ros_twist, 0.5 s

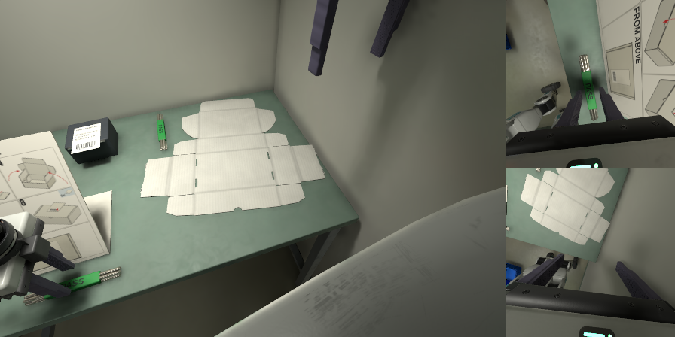R 428 -370 382, 0 0 -100, 0 -100 0, 128. L 447 248 46, 1 0 -100, 98 -18 1, 42. Base. Head -27 51. Camera 138 -35 581, 56 -29 -77, -46 -89 0

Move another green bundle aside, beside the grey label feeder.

right_twist: {linear: {x: 0.000, y: 0.000, z: 0.000}, angular: {x: 0.00, y: 0.00, z: 0.00}}
right_gripper: {position: 0.128}
left_twist: {linear: {x: 0.108, y: 0.023, z: 0.209}, angular: {x: 0.27, y: -0.36, z: -0.71}}
left_gripper: {position: 0.048}
cmd_vel: {linear: {x: 0.000, y: 0.000}, angular: {z: 0.000}}
head: {pan: 0.00, tilt: 0.00}
